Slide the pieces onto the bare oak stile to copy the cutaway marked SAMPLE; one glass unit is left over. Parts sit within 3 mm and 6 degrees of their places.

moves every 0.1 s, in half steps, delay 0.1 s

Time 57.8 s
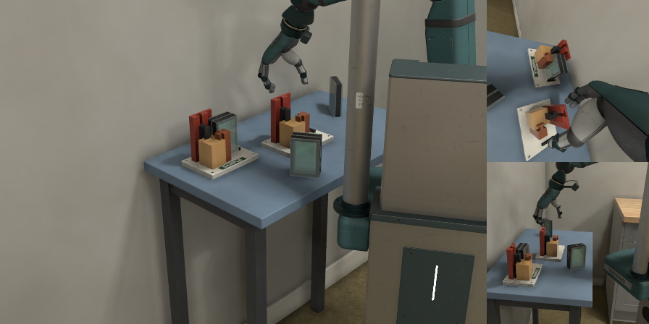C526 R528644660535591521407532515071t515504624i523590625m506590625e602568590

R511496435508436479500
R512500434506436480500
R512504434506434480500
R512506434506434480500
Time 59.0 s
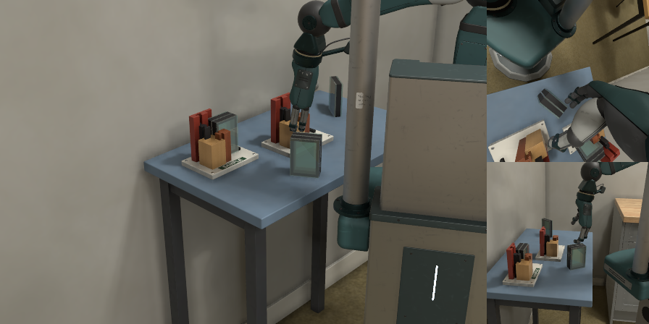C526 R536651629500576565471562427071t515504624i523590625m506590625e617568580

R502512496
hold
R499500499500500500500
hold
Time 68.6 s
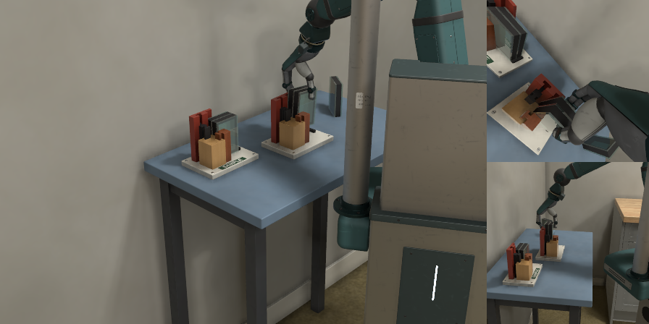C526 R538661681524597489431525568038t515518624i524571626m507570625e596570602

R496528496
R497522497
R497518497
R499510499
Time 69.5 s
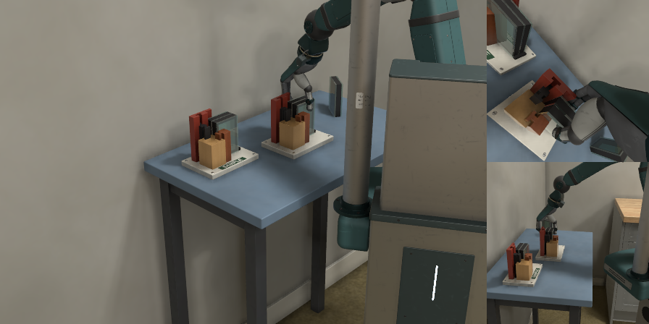C526 R537667680524597489431525568038t515518624i524571625m507570625e594571604

hold
R499502499t501514498i500493498m499493498
R499504499t500502500i500499500m500499500
Rt500498500i500502500m500502500
Rt500497500i500504500m500504500
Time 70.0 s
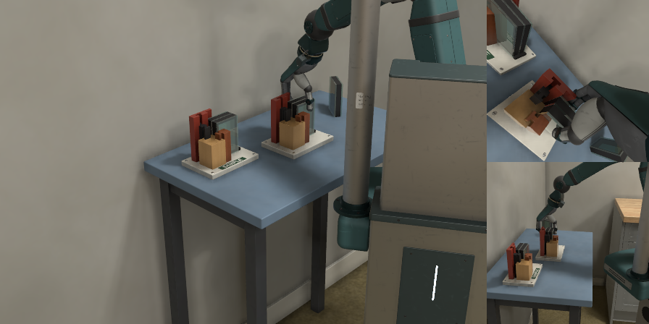C526 R537668680524597489431525568039t516517624i524571626m506571625e594571604

R501502499t500493500i500510500m500511500
Rt499493500m500510500
Rt500498500i500506500m500507500
Rt500501500m500502500
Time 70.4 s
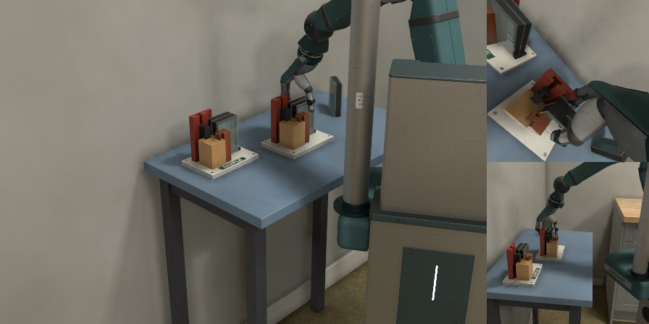C526 R537668680524597489431525568053t515511624i524579626m507579626e594571604

R500498500
R500492500t500502500m500499500
R500482500
R500466500
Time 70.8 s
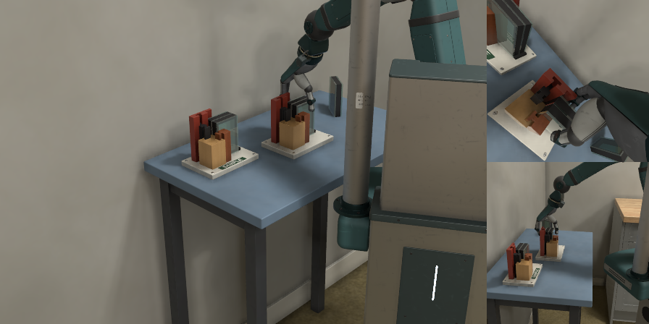C526 R537667680524597489431525568054t515512624i524581626m507581625e594571604

R503450497
R509434489
R515430478
R525434465
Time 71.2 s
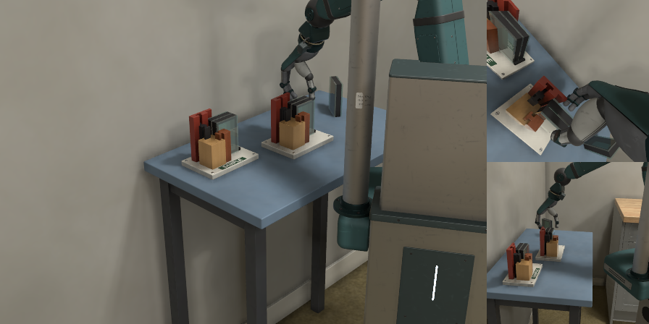C526 R538657679524597489431525568053t515513624i524581626m507581625e597570600

R528446460500500500500
R527464464
R519478474
R510490488
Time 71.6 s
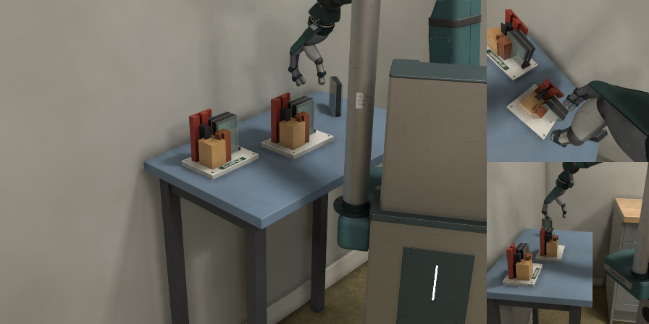C526 R544645671523597490431524568053t515513624i524581626m507581625e605568588

hold
R500500500
hold
hold
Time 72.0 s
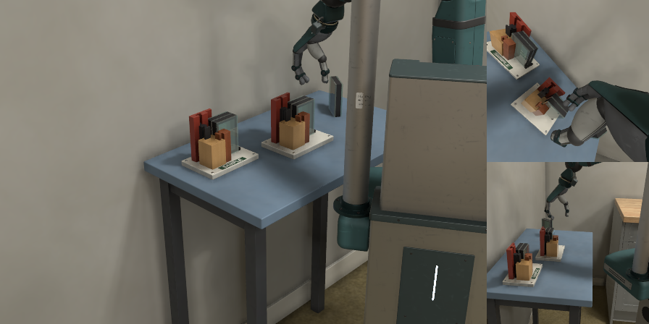C526 R545645670523597489431524568053t515513624i524581626m507581625e606568588

hold
hold
hold
hold
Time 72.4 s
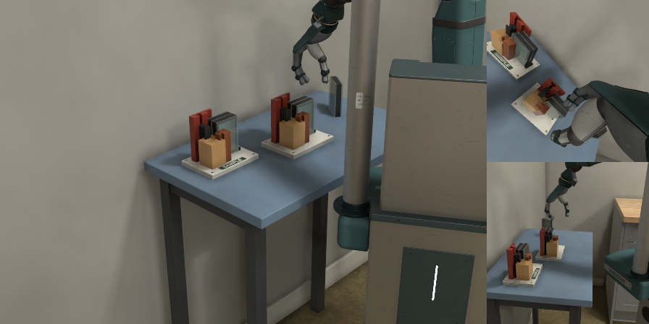C526 R545645670523597489431524568053t515513624i524581626m507581625e606568588

hold
hold
hold
hold
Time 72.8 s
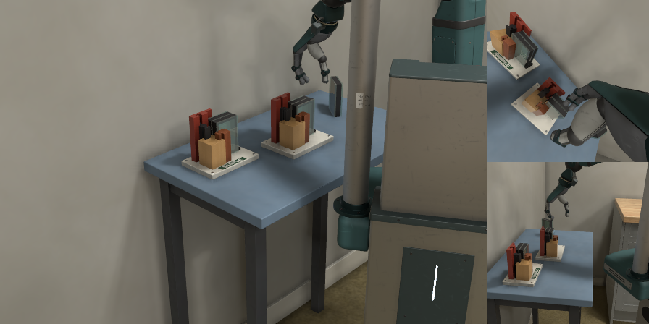C526 R545645670523597489431524568053t515513624i524581626m507581625e606568588

done
